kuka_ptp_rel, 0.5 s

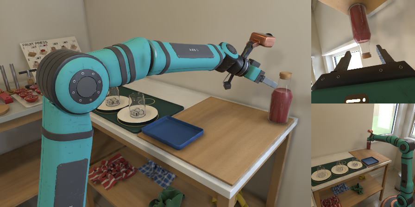R joints 11 9 90 -49 33 59, 892 -250 197, 67 -55 -50, 63 77 0, 75. Camera -60 -451 500, 72 57 -40, 61 -79 -4

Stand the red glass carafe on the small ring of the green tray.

PTP_REL {A1 1.47, A2 3.43, A3 -4.03, A4 1.94, A5 -0.66, A6 -2.60}
